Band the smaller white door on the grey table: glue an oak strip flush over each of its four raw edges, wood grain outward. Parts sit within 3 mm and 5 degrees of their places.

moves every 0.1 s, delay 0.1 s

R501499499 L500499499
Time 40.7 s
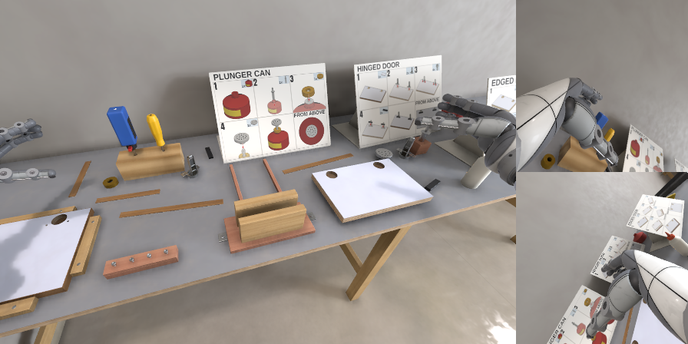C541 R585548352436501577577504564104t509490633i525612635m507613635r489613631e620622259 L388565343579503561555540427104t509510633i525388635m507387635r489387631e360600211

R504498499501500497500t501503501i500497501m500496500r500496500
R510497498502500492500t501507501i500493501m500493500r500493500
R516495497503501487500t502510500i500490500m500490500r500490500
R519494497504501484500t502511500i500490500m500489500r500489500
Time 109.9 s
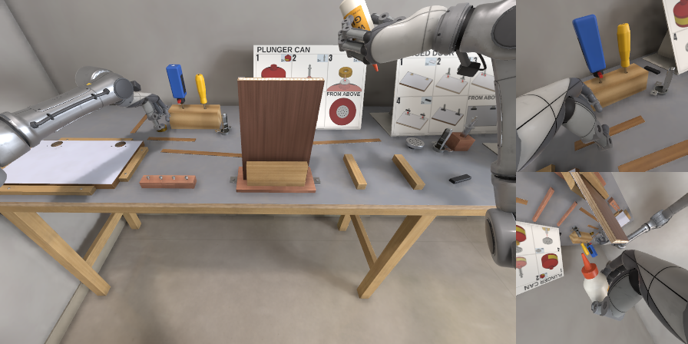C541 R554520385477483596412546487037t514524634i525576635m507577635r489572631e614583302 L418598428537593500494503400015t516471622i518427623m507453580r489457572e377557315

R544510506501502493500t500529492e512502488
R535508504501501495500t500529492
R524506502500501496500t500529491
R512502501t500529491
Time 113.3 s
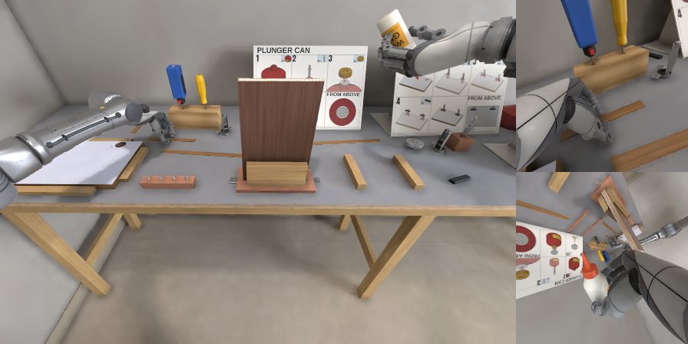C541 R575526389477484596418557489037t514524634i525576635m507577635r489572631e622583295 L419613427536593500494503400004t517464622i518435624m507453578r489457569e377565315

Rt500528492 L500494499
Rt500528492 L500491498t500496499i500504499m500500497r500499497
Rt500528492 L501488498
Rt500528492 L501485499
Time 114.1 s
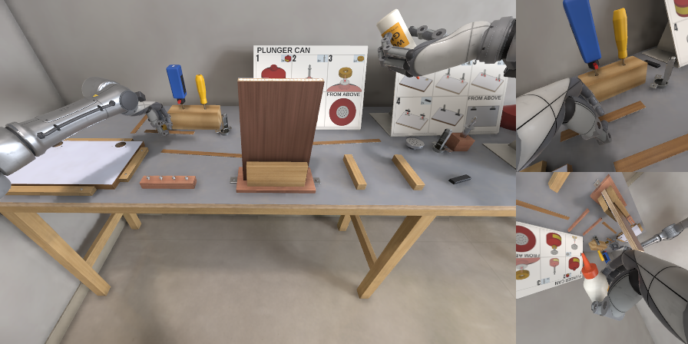C541 R575526389477484596418557489037t514524634i525576635m507577635r489572631e622583295 L418604427536593500494503400003t517464623i518435625m507453573r489456565e376561315

Rt500528492
Rt500528492
Rt500528492
Rt500528492 L507493495
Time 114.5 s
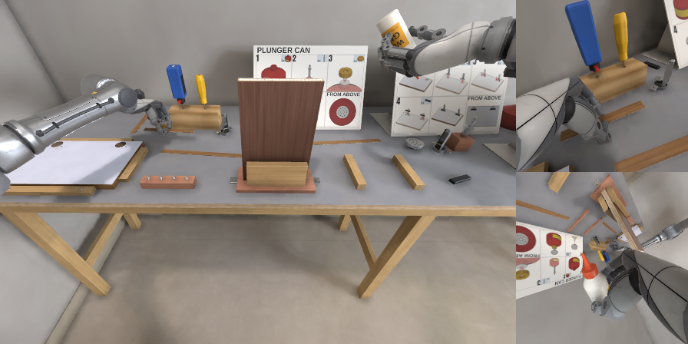C541 R575526389477484596418557489037t514524634i525576635m507577635r489572631e622583295 L419603427536593500494503400003t517464623i518435625m507453573r489456565e376560315

Rt500528492 L517484490
Rt500528492 L527475485
R501499498t500528492 L534468482e499486500
Rt500528492 L537465481e501485501
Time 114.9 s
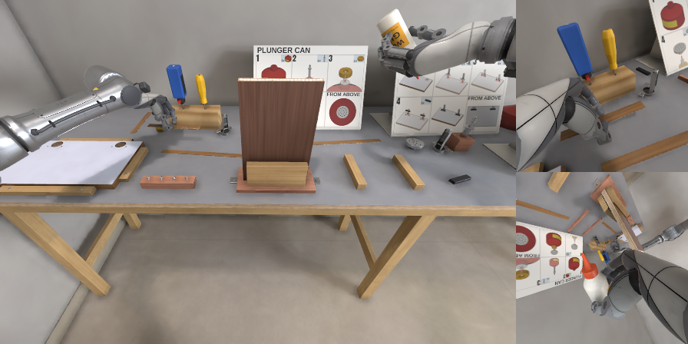C541 R575526388477484596418557489037t514524634i525576635m507577635r489572631e622583295 L427595422536593501494503400003t517464623i518435625m507453573r489456565e375558314

Rt500528492 L538465480500500499500e503487504
Rt500528492 L538465480t500496499i501505498e505488505
Rt500528492 L538466480500500500500t500495498i501506497m500499500e507489507
Rt500528492 L538465481500500500500t500495498m500499499r500499499e510487509
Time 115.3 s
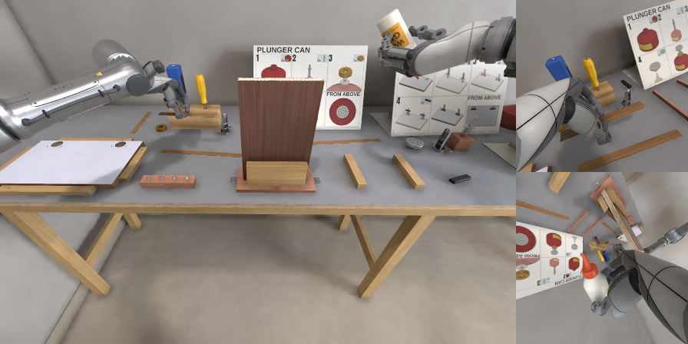C541 R576526389477484596418557489037t514524634i525576635m507577635r489572631e622583295 L442582415536593501495503400003t517464623i518435625m507453573r489456565e375551314

Rt500528492 L538465480t500495498
Rt500528492 L538465480t500495498
Rt500528492 L538464480
Rt500528492 L538465480500500500500
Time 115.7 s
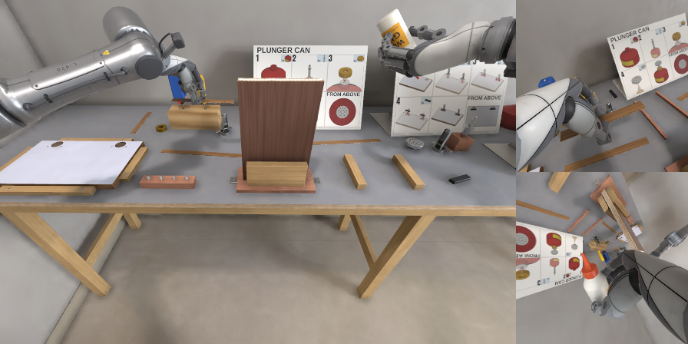C541 R576526389477484596418557489037t514524634i525576635m507577635r489572631e622583295 L460565406536593502495504400004t517464623i518436624m507452572r489455564e379545317

Rt500528492 L537466480
Rt500528492 L538466480
Rt500528492 L538465480500500499500
Rt500528492 L538466479e525480513
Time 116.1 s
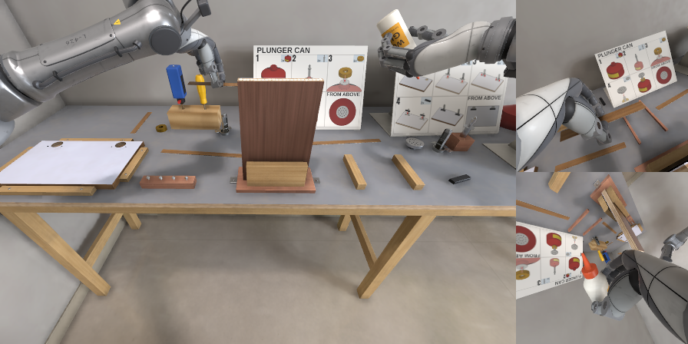C541 R576526389477484596418557489037t514524634i525576635m507577635r489572631e622583295 L477550398536593502496504400004t517464622i518436624m507452572r489455564e387538323

Rt500528492 L538468477500500500500e525478511
Rt500528492 L537472474
Rt500528492 L537476470500499500500
Rt500528492m499489497 L537480466
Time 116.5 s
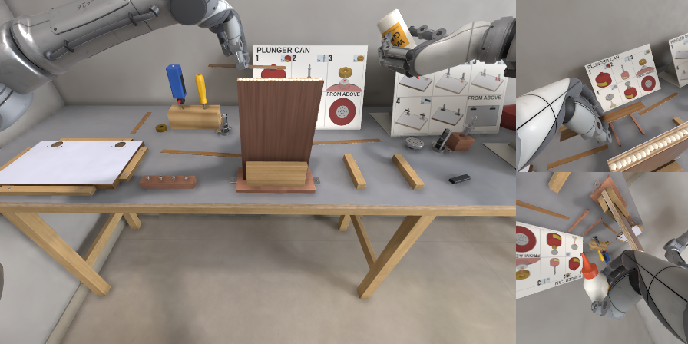C541 R575526388477484596418556489037t514524634i525576635m507577635r489572631e622583295 L494537388537593503497504400004t517464622i518436624m507452572r489455564e397529328

Rt500528492 L537483463501499499500
Rt500528492 L530492468
Rt499528492 L521502476
Rt499528492 L511506485
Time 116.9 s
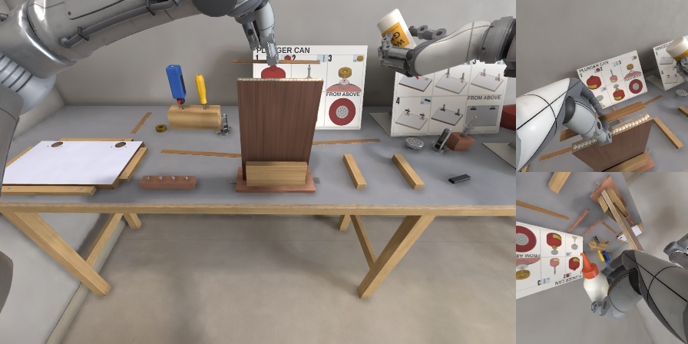C541 R575526389477484596418556490037t514524634i525576635m506577635r489572631e622583295 L508532374537593505498506400004t517464622i518436624m507452572r489455564e407523331

Rt499528491i499483495 L503503493
Rt499528491 Lt500496499i501504498
Rt499528492 Lt500496499m500500501
Rt499528492 Lt500496499r500501501
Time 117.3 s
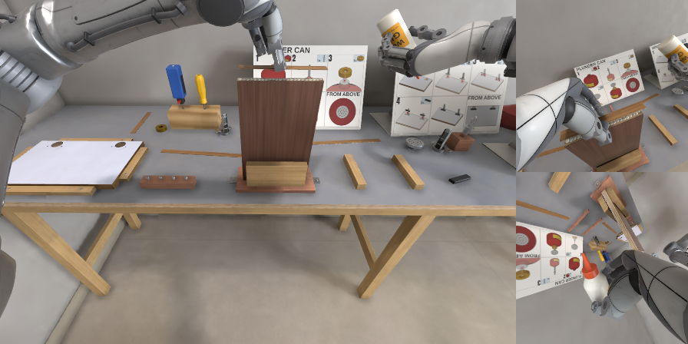C541 R575526389477484596418556489037t514524634i526576635m506577635r489572631e622583295 L511534371537593504498505400004t517464623i519436624m507452572r489455564e409523332

Rt499528492 Lt500495499
Rt499528492
Rt499528492 L498499499
Rt499528492
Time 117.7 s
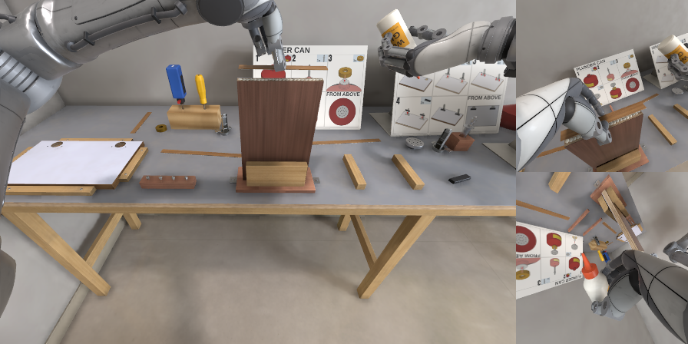C541 R575526389477484596418556489037t514524634i526576635m506577635r489572631e622583295 L511534371537593504498505400004t517464623i519436624m507452573r489456565e409523332

Rt499529492
Rt499529492
Rt499529492
Rt499529492 L498501499
Rt499529491 L497506499498499500500
Rt499529491 L496510500497498500500
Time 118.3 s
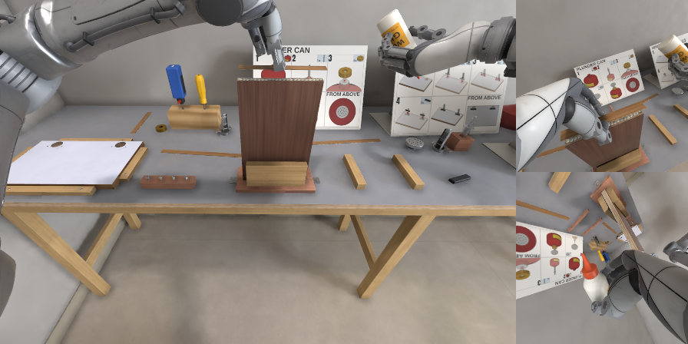C541 R576526389477484596418556489037t514524634i526576635m506577635r489572631e622583295 L510534371537593504498505400004t517464623i519436624m507452573r489456565e408524332

Rt499529491 L497510500
Rt499529491 L498508499
Rt499529491 L499505498
Rt499528491 L499504499
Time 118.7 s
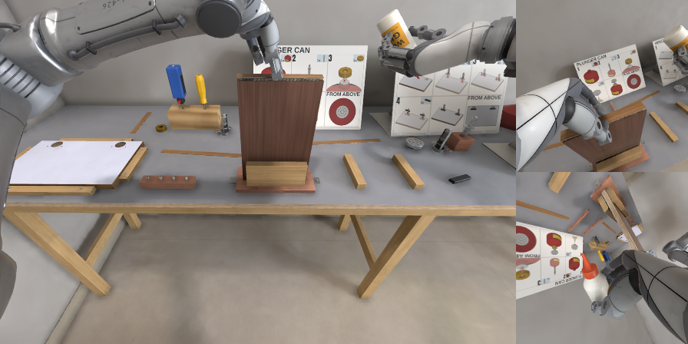C541 R576526389477484596418556489037t514524634i526576635m506577635r489572631e622583295 L509538371537593502500502400004t517464623i519436624m507452573r489456565e408526332

Rt499528491 L499503499
Rt499528491 L499502499
Rt499528492
Rt499528492
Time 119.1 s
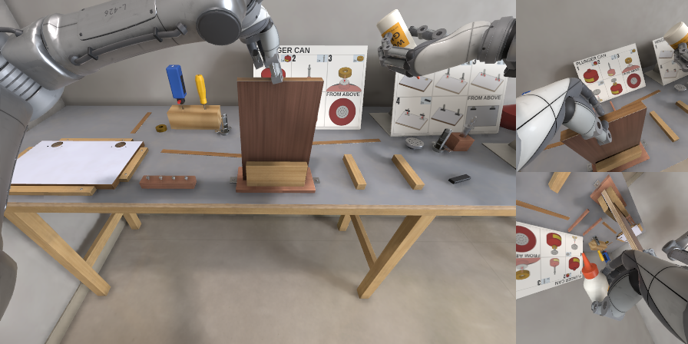C541 R576526389477484596418556489037t514524634i526576635m506577635r489572631e622583295 L509540371537593502500503400004t517464623i519436624m507452573r489456565e407527332

Rt499528492
Rt500528492
Rt500528492 Lt500497499i500503499
Rt500528491m500489496 Lt500499500i500501500
Rt500528491 L499500499t500501500i500499500
Rt500528492 L499499499
Rt500528492 L499498499t500502500i500498500
Rt500528492 L499495498
Rt500529492 L499493496t499504500i499496500m500500502r500500502
Rt500529492 L499494491i499496500m500501504r500501504
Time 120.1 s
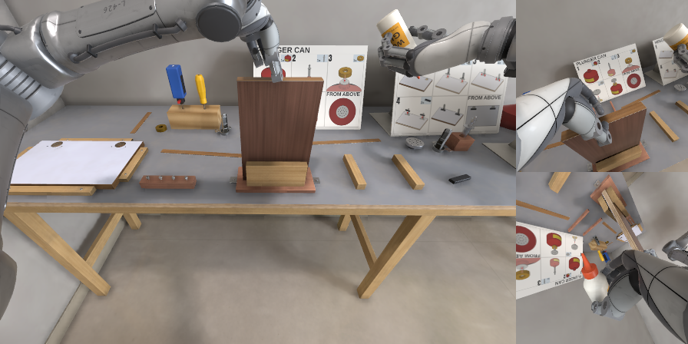C541 R575526389477484596418556489037t514524634i526576635m506577635r489572631e622583295 L509539371537593502500502400006t517466623i519434624m507452573r489456565e408526332

Rt500529492 L499497487m500501505r500501505
Rt500529492 L499500490m500500505
Rt500529492 L499503495m500500502r500500502
Rt500529492 L499504498m500500502r500500501e498502500
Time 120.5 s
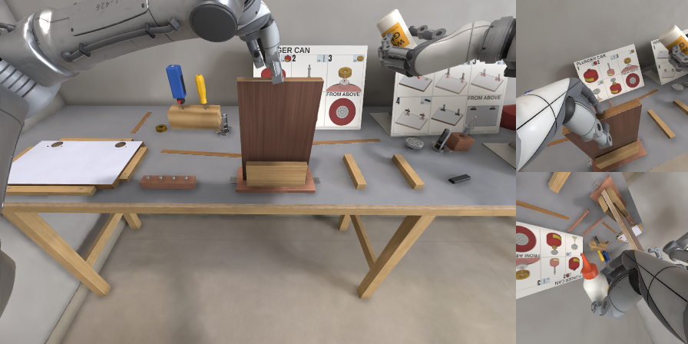C541 R576526389477484596418556489037t514524634i526576635m506577635r489572631e622583295 L509538368537593502500503400011t516469623i518430624m507453579r489457570e407525332

Rt500529492 L499504498r500500501e498502500
Rt500529491 L499502498t500500499e499502500
Rt500529491
Rt500529491
